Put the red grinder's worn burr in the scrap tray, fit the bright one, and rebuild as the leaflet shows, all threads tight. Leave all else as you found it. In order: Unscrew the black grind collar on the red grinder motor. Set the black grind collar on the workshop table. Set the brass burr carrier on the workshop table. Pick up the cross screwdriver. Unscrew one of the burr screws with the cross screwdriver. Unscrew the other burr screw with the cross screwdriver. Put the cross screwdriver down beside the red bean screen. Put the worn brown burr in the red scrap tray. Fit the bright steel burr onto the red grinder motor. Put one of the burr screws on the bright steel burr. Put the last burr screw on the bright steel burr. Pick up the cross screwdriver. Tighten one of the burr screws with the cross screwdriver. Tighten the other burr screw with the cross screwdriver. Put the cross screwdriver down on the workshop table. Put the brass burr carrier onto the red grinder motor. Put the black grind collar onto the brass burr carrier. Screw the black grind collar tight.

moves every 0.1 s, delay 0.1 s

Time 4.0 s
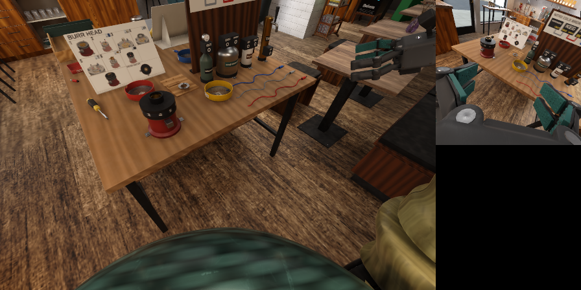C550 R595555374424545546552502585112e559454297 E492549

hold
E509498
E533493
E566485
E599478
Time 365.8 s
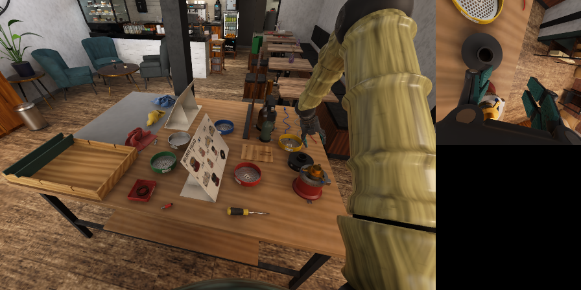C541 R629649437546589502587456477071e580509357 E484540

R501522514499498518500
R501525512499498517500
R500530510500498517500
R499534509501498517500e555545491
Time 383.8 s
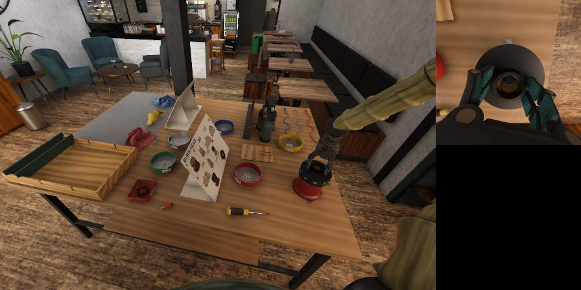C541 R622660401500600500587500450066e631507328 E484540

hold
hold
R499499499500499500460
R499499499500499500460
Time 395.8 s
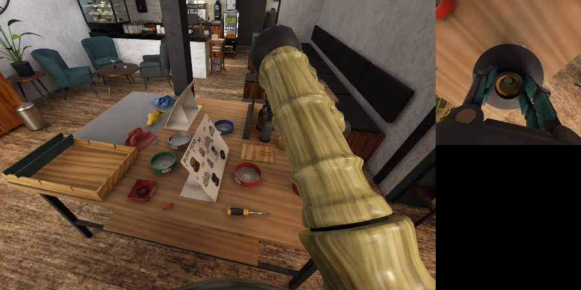C541 R623661401501600501599499514054e536526367 E484540

R498502498499543501500e486518504
R498502498499523500500
hold
hold
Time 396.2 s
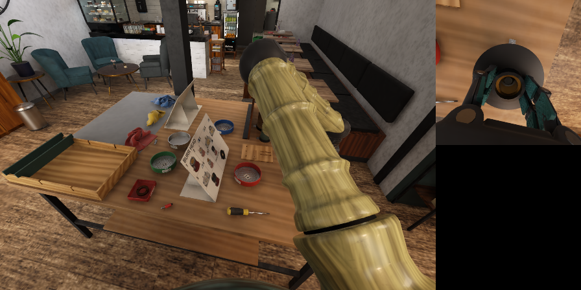C541 R623661401501600501594499467055e529532368 E484540

R499501498500502501515
hold
hold
hold
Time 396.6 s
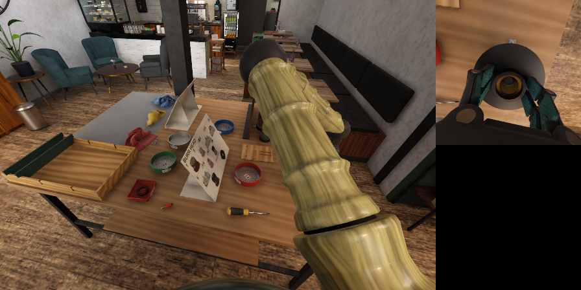C541 R623661401500600501594500465067e530533368 E484540

hold
hold
hold
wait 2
R499500500
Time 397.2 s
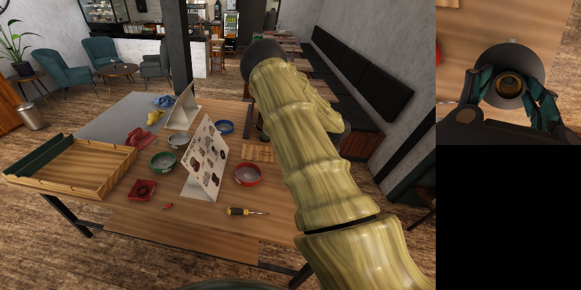C541 R623661400500600500593500465070e530533368 E484540

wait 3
R500490500500500500530
R500480499500499500500
R501473497504495500500
R502471495510490501500e509463486
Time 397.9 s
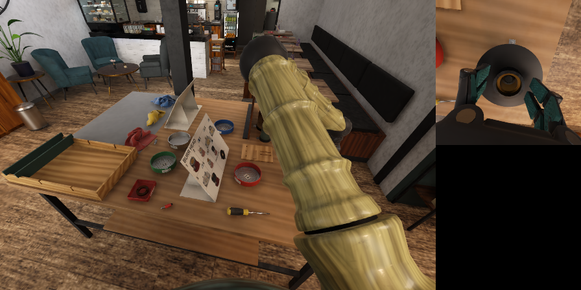C541 R623657400500600500594500465090e529530367 E484540

R505472489514485501500
R507474485517482500500
R508475483518482499500e538447474
R509476481518482498500e540453473
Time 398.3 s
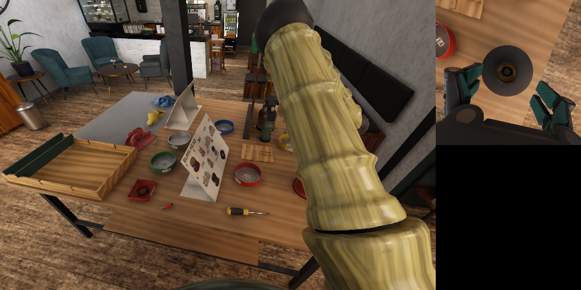C541 R625645397497598519599506486100e538510359 E484540

R509476481519481496500e539459473
R509476481519482495500e536466475
R509476481519483494500e532474478
R508478482520483492500e530481482
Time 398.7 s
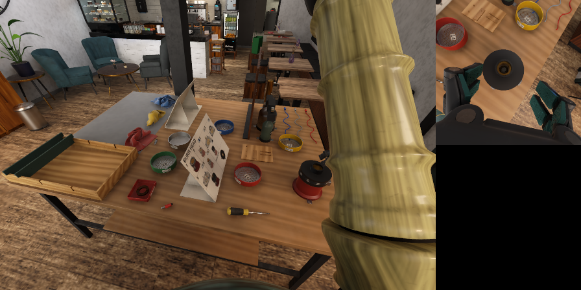C541 R628636390494591542599502511100e555492348 E484540

R508480483520484491500e530487486
R507483485519485491500e529493490
R506490489515488492500e525499495
R503496494511492494500e519503499
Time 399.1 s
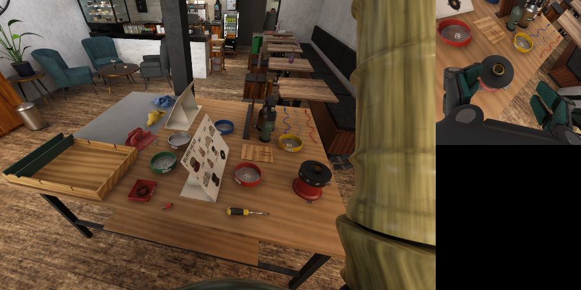C541 R632627381490574567592481535100e567486342 E484540

R500499498506496497500e511503501
hold
hold
hold
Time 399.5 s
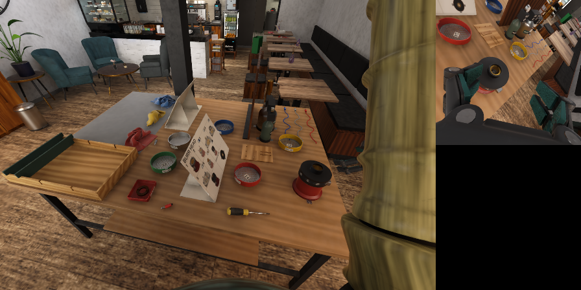C541 R633626379489567573588472539100e572487341 E484540

hold
hold
hold
hold
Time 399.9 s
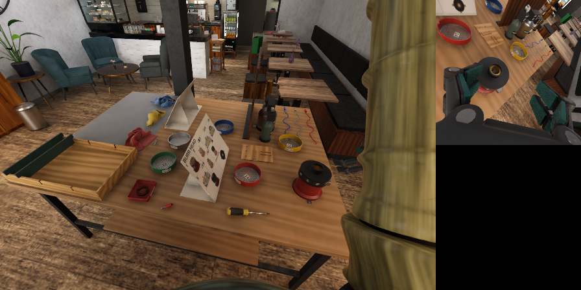C541 R633626380489567573588472539100e572487342 E484540

hold
hold
hold
hold
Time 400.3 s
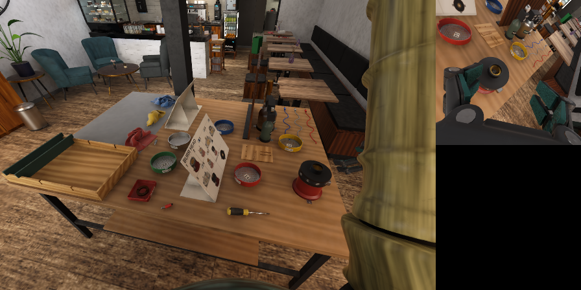C541 R633626380489567573588472539100e572487342 E484540

done
